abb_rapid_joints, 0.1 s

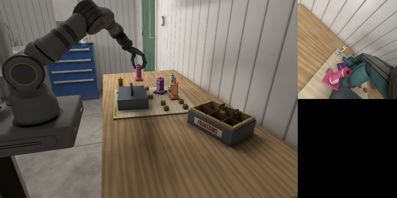R joints -13 52 62 79 -84 77 96, 465 363 152, 1 0 -100, 98 -19 1, 25, tips 13 21 104, 17 59 105, 3 58 105. Torso joints 521. Base. Camera 309 -610 370, 20 90 -39, 98 -22 -1
MoveAbsJ [-12.7,51.6,62.2,79.4,-84.1,77.1,96.5], vmax, fine, tool0;
g_MoveTo 24.8;
Set_thumb [12.6,21.0,104.5];
Set_index [17.4,58.6,105.2];
Set_middle [3.2,58.0,104.9];
Set_torso [520.9];
Set_base [0.0,0.0,0.0];

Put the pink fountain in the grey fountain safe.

MoveAbsJ [1.2,45.7,65.9,89.0,-83.0,70.7,91.0], vmax, fine, tool0;
g_MoveTo 9.7;
Set_thumb [13.5,26.3,103.2];
Set_index [17.1,54.4,104.4];
Set_middle [3.3,56.0,104.2];
Set_torso [521.9];
Set_base [0.1,-0.1,0.0];
